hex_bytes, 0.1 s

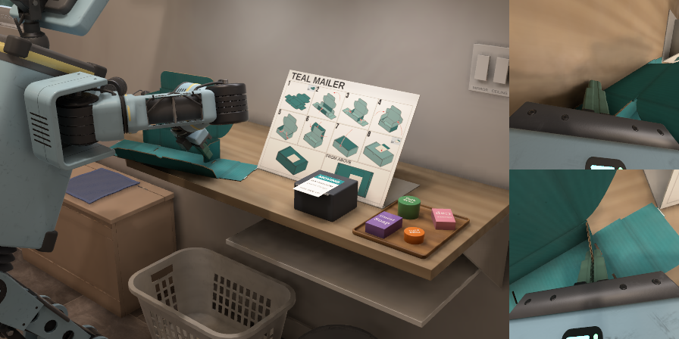R -153 705 1823, 41 80 44, 71 2 -70, 3. L -321 715 1978, 62 77 -15, 47 -52 -71, 0. Base. Camera 738, -1 38 92, 100 2 0

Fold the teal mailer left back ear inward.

800800800800800800FFF80986383A8D3833817FEE800800800
